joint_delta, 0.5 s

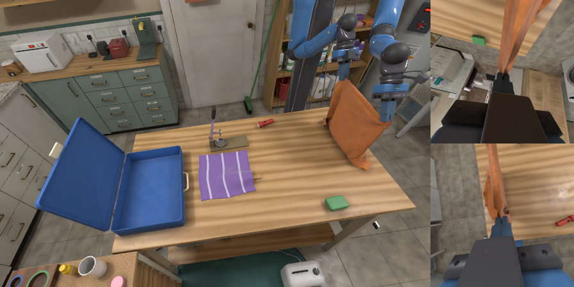R joints -20 -4 142 -10 -109 15, 426 -128 293, 49 1 -87, 0 -100 -1, 3. L joints -33 44 64 -14 -74 -148, 712 -127 291, 59 -10 -80, 3 99 -10, 3. Torso joints 839. Base. Camera 1177 -784 837, -66 2 -75, 13 99 -8

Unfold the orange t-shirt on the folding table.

R603479451570511438498 L457517373427616588498 B500500500
